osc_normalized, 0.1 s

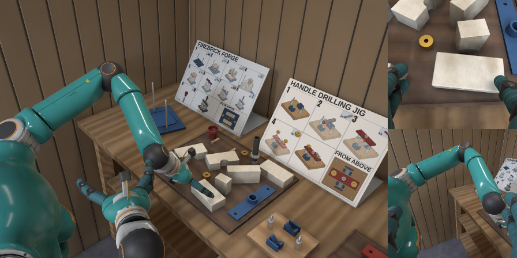R 301 -92 363, 1 99 -14, 100 -2 -1, 126, tips 0 -75 146, 12 74 147, -12 74 147. L 572 112 70, 60 17 -78, 29 -96 1, 112, tips 0 65 148, 12 -65 148, -12 -65 148. Base. Camera 235 -703 895, 30 76 -57, 93 -37 0

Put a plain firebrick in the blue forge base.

[0.000, 0.000, 0.000, 0.000, 0.000, 0.000, -1.00, 0.000, 0.000, 0.000, 0.000, 0.000, 0.000, 0.000, 0.000, 0.000, 0.000, 0.000, 0.000, 0.000, 0.000, 0.000, -0.97, 0.000, 0.000, 0.000, 0.000, 0.000, 0.000, 0.000, 0.000, 0.000, 0.000, 0.000, 0.000]
